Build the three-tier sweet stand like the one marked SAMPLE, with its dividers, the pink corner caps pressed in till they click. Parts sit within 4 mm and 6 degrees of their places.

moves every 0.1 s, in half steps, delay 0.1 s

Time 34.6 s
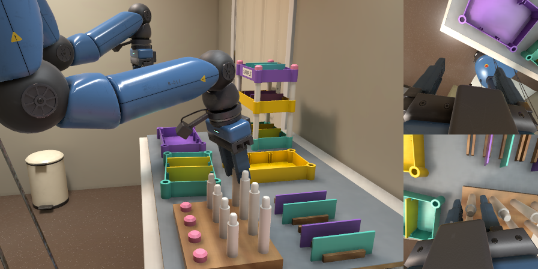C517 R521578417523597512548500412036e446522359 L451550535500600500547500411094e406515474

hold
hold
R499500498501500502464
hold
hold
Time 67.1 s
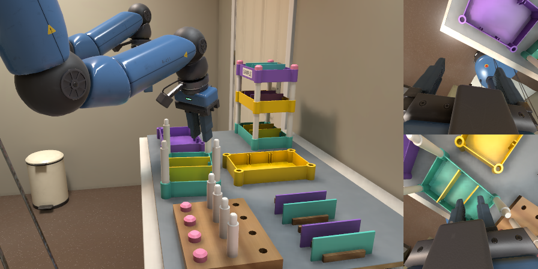C517 R503566453511595528585506447026e451519372 L451550535500600500547500411094e406515474

R526514522506464494500
R526514522506464494500
R526516522507464496500
R527516523507464496500
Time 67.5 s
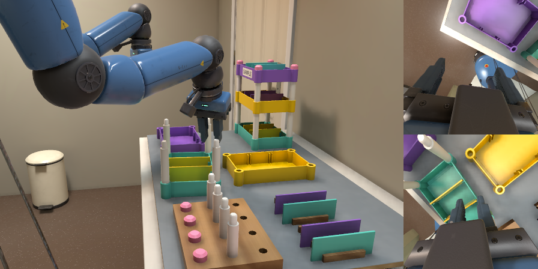C517 R510570459505593536597504476026e456516376 L451550535500600500547500411094e406515474

R529518525507464496500
R531520526505464497500
R533526525504464495500
R534530526506466494500
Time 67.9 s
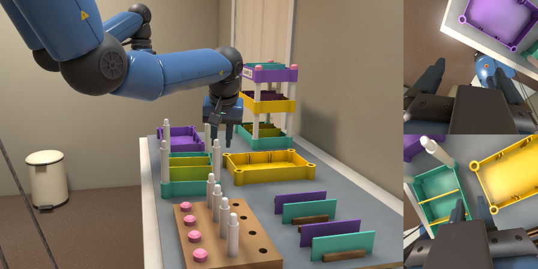C517 R515574464497592540600503500026e465511383 L451550535500600500547500411094e406515474

R529534522505472497500
R521532516503480498500
R510520506
hold
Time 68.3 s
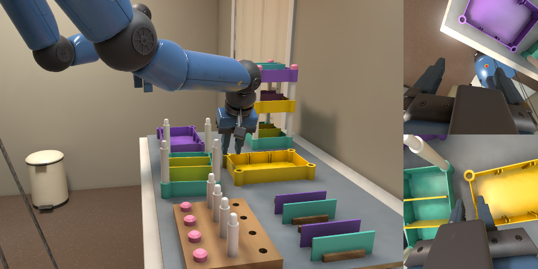C517 R521582469492591542598500519026e473504389 L452550535500600500547500411094e406515474

R499500498
hold
hold
R498522501
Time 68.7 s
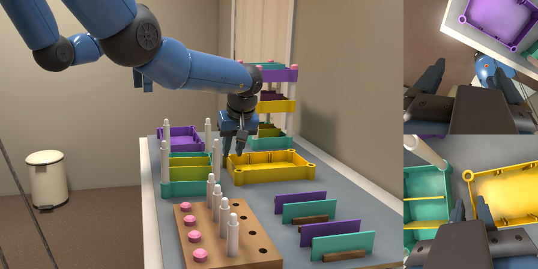C517 R521582468492591542598500519026e473504389 L451550535500600500547500411094e406515474

R499544503500498500500
R501544502
R502532499
R499516498
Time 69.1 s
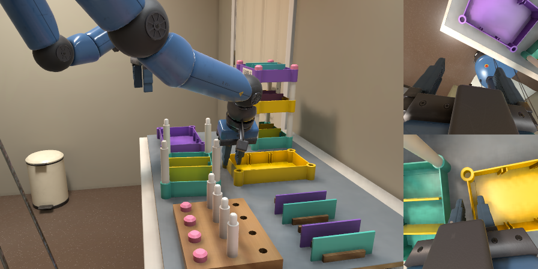C517 R521591469491591541598500520026e478498394 L451550535500600500547500411094e406515474

hold
hold
R500500500500500500474
hold
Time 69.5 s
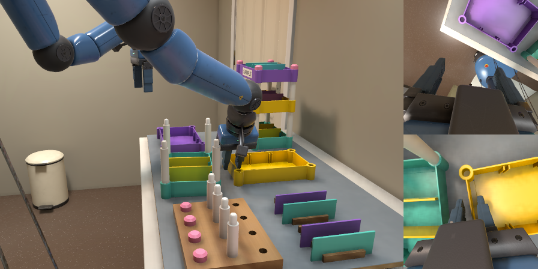C517 R521591469492591542598500520026e479497395 L451550535500600500547500411094e406515474

hold
hold
hold
hold
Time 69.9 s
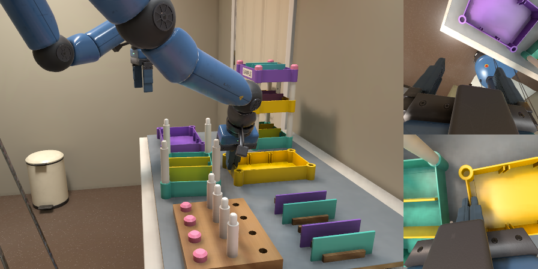C517 R521591469491591542598500520003e479497395 L451550535500600500547500411094e406515474

R499496498
R500482500
R502464499500504500500
R504448500500516500500
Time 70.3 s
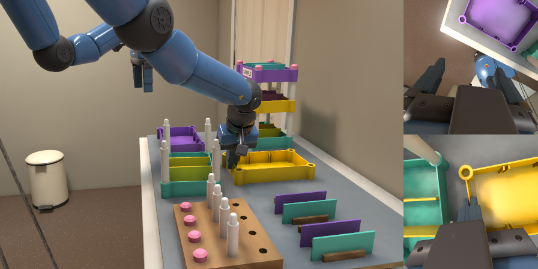C517 R521589469491591541598501520002e476501392 L451550535500600500547500411094e406515474

R503438498500526500500
R500438500501532497500
R496444505501534497500
R492450510502534499500
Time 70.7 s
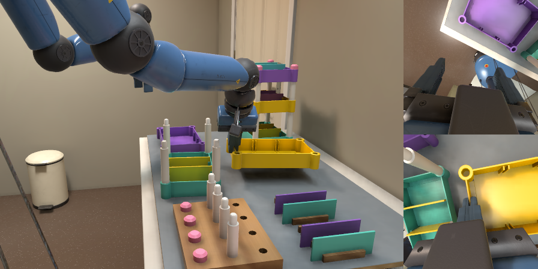C517 R521575469502591542600500495002e468509386 L451550535500600500547500411094e406515474

R490456511502534499500
R487462510500536500500
R484462512500536500500
R484464512499534498500
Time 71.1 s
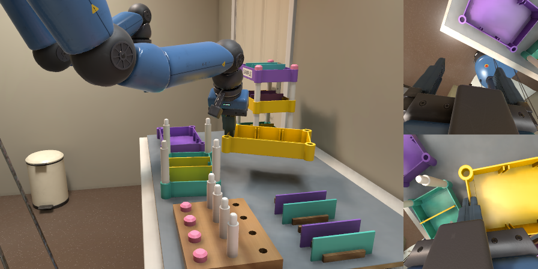C517 R519567471511591540596501471002e462511384 L451550535500600500547500411094e406515474

R484468512499534498500
R482470513500534500500
R480470514501534497500
R479472512499534498500
